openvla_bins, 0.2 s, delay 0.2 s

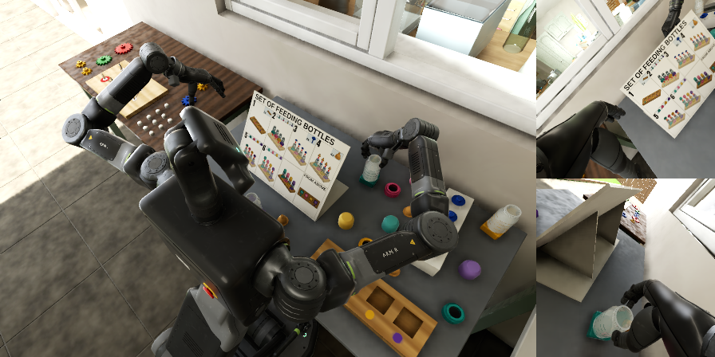R 363 -66 1058, 10 59 80, -61 -60 51, 47, tips 15 15 125, 24 78 126, 6 76 125, -10 40 66, -21 39 60. L -211 -270 1064, 10 58 81, -88 43 -20, 96, tips 15 12 123, 21 -106 124, 4 -106 125, -13 -107 122, -28 -104 102. Base. Camera 974, -10 -58 -81

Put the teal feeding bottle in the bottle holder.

128 128 128 128 128 128 57 128 130 128 128 124 128 128 125 128 128 128 128 128 128 128 128 128 128 128 128 128 255 128 128 128 128 128 128 128 128 128 128 128 128 128 128 128 128 128 128
